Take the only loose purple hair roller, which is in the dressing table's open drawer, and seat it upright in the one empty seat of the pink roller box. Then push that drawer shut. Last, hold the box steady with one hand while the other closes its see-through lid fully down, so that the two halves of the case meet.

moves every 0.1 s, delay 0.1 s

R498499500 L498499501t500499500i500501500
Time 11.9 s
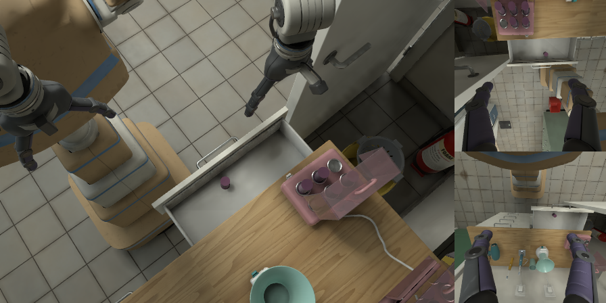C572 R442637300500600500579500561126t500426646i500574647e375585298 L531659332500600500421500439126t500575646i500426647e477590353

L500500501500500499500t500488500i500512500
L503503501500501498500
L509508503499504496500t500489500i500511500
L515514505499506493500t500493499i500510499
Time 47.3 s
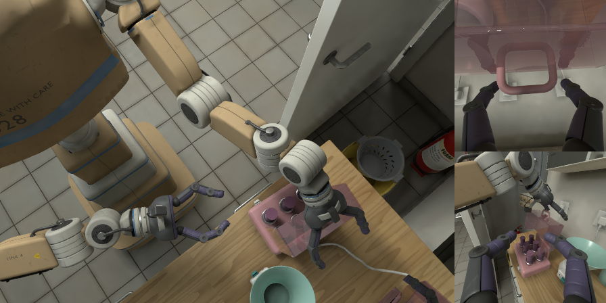C572 R502690278598512518518500402047t500468646i500532646e378680250 L567698260546567441581495558105t500561646i500440647e491681338

hold
hold
R497497501
R497496501
hold
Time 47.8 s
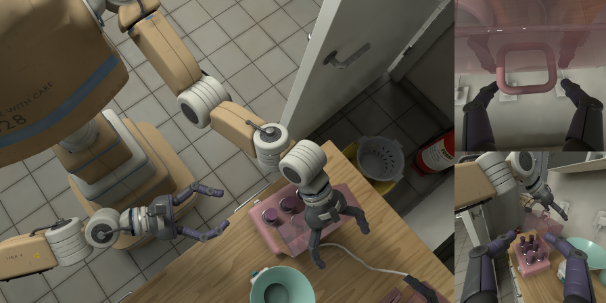C572 R501689279598512518518500402047t500468646i500532646e378680250 L567698260546567441581495558105t500561646i500440647e491681338

L497498501
hold
hold
R498499501 L498497500
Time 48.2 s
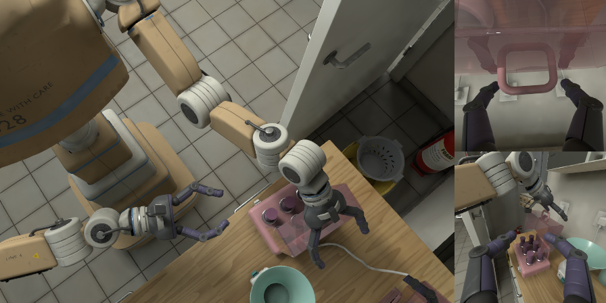C572 R501689279598512518518500402047t500468646i500532646e378680250 L567698260546567441581495558105t500561646i500440647e491681338

R498500501e501505502
R498503500e500512505
R498505500e500517507 Le503500498
R498506500e500518507 L498497501e503500497
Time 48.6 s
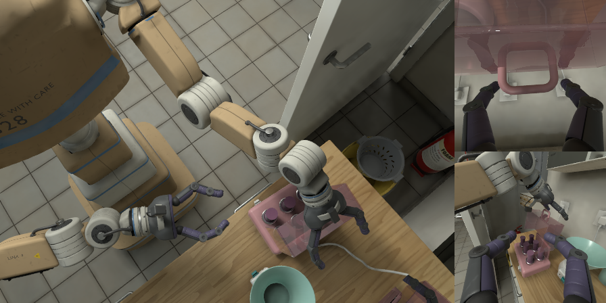C572 R501690279598512518518500402047t500468646i500532646e378683251 L567698260546567441581495558105t500561646i500440647e491682337

R498508500e501519506 Le503502497
R498510500e501520506 Le504503497
R498512501e501522507 L498497501e504504497
R498512501e501523507 Le504504496
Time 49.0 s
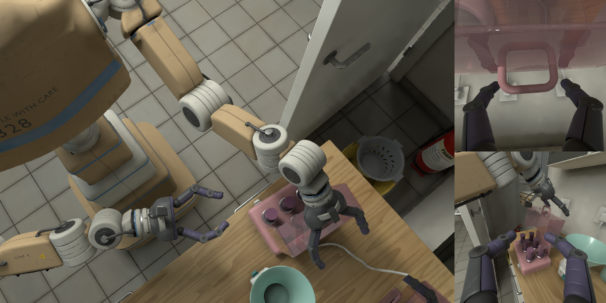C572 R501696279598512518518500402047t500468646i500532646e377694254 L567698260546567441581495558105t500561646i500440647e492685337

R498514501e502524506 Le505505496
R498517500e502525506 Le505505496
R499518499e502526507 Le505505496
R499518500e502526507 Le505505496
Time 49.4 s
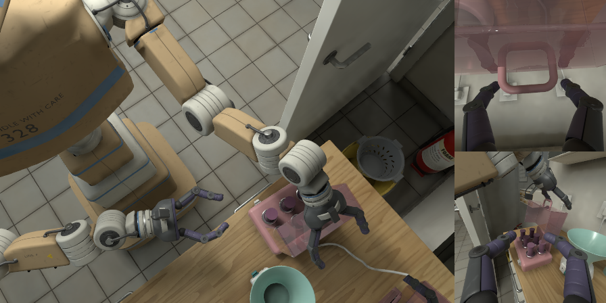C572 R501703279598512518518500402047t500468646i500532646e377705257 L567698260546567441581495558105t500561646i500440647e494688335

R498519501e502527507 Le505505496
R498520501e501527506 Le505505497
R498521500e502527506 Le505505497
R498521500e502527506 Le505504497
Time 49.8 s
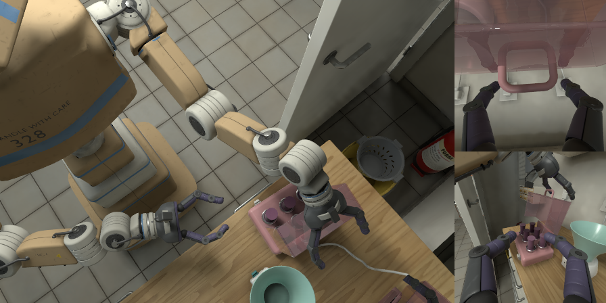C572 R501713279598512518518500402047t500468646i500532646e378716260 L567698260546567441581495558105t500561646i500440647e495692334

R498522501e502527507 L498497501500500500500e505504497
R498521501e502525506 Le505503497
R499518500e503523505 Le504503497
R499518500e503523505 Le504503497
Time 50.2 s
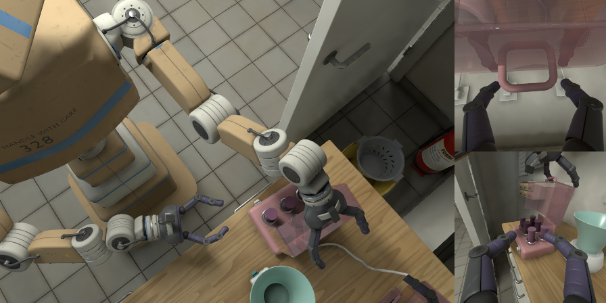C572 R501722279598512518518500402047t500468646i500532646e378728262 L567698260546567441581495558105t500561646i500440647e497695333

R498519500e503524505 Le504503497
R498517500e502523504 Le504503497
R498519500e503524504 Le504503498
R498519501e503525505 Le504502498
